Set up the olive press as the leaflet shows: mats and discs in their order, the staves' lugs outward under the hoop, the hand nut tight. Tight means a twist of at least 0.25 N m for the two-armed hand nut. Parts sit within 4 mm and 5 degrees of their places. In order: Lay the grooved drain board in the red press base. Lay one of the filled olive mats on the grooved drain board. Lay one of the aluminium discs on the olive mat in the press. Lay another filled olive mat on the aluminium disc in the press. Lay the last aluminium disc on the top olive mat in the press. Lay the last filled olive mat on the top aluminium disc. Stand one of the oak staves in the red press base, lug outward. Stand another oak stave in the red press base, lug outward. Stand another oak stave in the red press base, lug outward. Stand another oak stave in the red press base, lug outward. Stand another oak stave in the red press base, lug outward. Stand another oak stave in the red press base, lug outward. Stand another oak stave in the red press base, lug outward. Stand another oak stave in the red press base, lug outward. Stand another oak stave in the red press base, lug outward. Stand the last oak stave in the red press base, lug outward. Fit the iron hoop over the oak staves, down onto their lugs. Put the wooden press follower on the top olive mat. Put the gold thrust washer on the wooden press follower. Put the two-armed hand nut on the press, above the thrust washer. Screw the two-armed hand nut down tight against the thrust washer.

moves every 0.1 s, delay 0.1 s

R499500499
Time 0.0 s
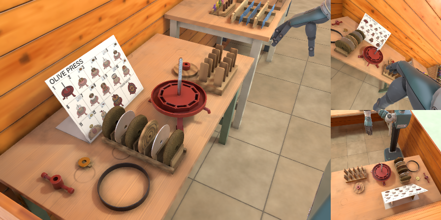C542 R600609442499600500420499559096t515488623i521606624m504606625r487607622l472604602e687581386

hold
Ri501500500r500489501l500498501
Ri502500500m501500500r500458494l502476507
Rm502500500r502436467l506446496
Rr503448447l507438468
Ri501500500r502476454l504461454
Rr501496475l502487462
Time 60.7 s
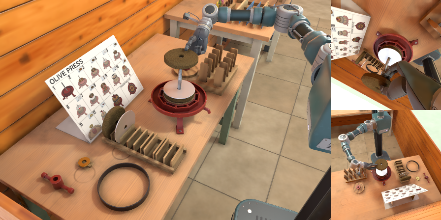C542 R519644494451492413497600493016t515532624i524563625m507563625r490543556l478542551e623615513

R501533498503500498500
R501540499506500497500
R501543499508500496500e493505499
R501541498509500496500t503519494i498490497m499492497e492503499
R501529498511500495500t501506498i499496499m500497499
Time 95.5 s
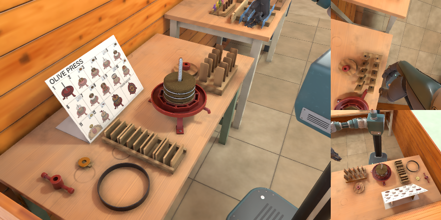C542 R594635553436563456547577542027t515526624i524568626m506567625r490540566l479539559e680605519

R493503494512491503500
R492504494513489504500
R491505494513488504500
R492505494513488504500
R491505493513488504500
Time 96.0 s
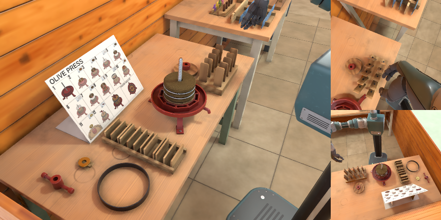C542 R590638551440569459533568565026t515526624i524568626m506567625r490540566l479539559e683606518

R491505493513488504500
R492504493513488504500
R492504494513487504500
R492505494512487503500
R491505494512487503500
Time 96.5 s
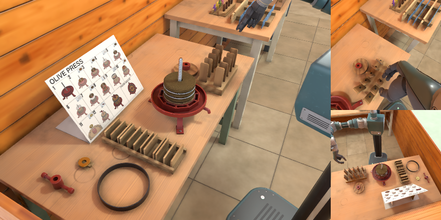C542 R585641548445575462510550586026t515526624i524568626m506567625r490540566l479539559e686609517

R491505493512487503500
R492505493512487503500
R492505494511487503500
R492504494511486503500
R491505493511486503500
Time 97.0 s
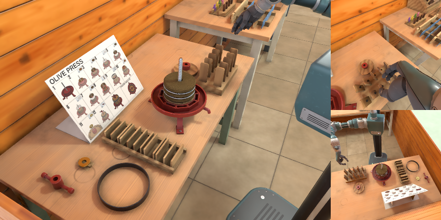C542 R581644546451580466485531594026t515526624i524568626m506567625r490540566l479539559e688611516

R491505493511486503500e505501498
R492505494511486503500
R492504494511485502500
R492505493511485502500
R491505493510485502500
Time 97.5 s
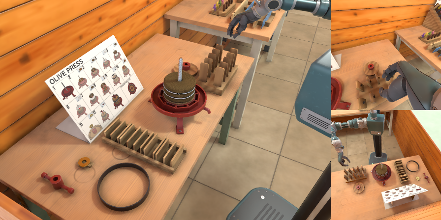C542 R577647544456584469462513592026t515526624i524568626m506567625r490540566l479539559e688612516

R491505493510486502500
R491505494510485502500
R492505493510485502500
R492505494509485502500
R491505493509485501500
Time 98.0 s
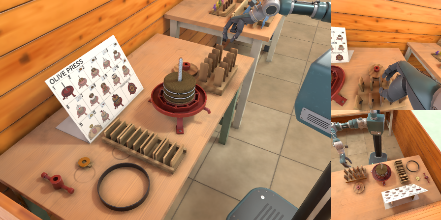C542 R572651541461588474437495577026t515526624i524568626m506567625r490540566l479539559e688614517

R491505494509484501500
R491505494509484501500
R492505493508484501500
R492505493508484501500
R491505494508484501500e493501503
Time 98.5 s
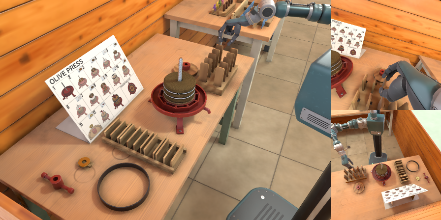C542 R568654539467592477417484554026t515526624i524568626m506567625r490540566l479539559e685615518

R491506493508484500500e490500504
R491505493508484500500
R492505493508483500500
R492505493507483500500
R491506493507483500500
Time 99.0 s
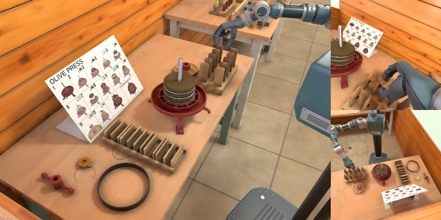C542 R564657537474595481405479524026t515526624i524568626m506567625r490540566l479539559e679617520

R491505494507483500500
R492505494507483500500
R492505493507483499500
R491505493506483499500
R491505494506483499500
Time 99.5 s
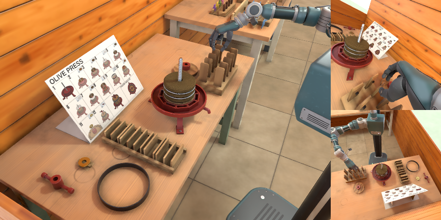C542 R559660534480597486403479492026t515526624i524568626m506567625r490540566l479539559e671620522

R491505494506483499500
R491505493506483499500e479502503
R491505493505483499500
R492505494505483498500
R492505494505483498500
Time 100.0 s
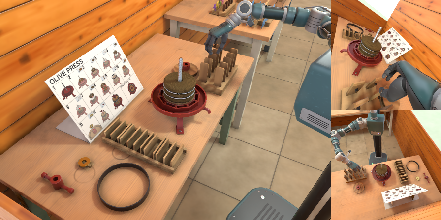C542 R555663532487599490410484460026t515526624i524568626m506567625r490540566l479539559e660622523

R491505493505483498500
R491505493505483498500
R492505493504483497500
R492505494504482497500
R491505494504482497500
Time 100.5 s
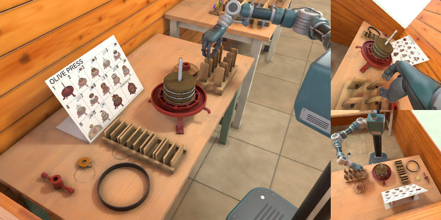C542 R551666530493600494424491435026t515526624i524568626m506567625r490540566l479539559e647623523

R491505494504483497500e471498496
R492505493504483497500e470496496
R493505494503484497500e473498494
R493505495502486497500e474501493
R495503496502490498500e480499495
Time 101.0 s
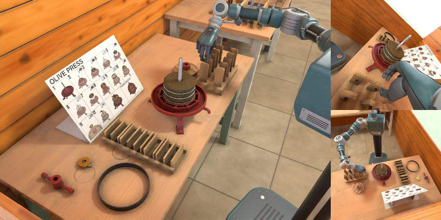C542 R547669527499600499448499415026t515526624i524568626m506567625r490540566l479539559e633622521

R497502496501494499500
R499500498501497499500
hold
hold
R500501499
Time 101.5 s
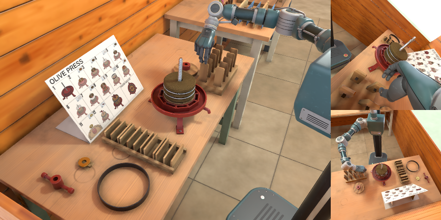C542 R546670527500600500451500413026t515526624i524568626m506567625r490540566l479539559e629622520

R501503499
R501507500500499500500
R501511501500498500500
R500516500
R500518499
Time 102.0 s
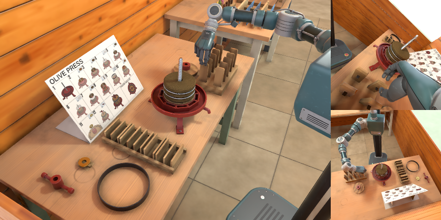C542 R546675528501600500453500412026t515526624i524568626m506567625r490540566l479539559e628624520

R501515499
R501509499
R500504498
R500501498
hold
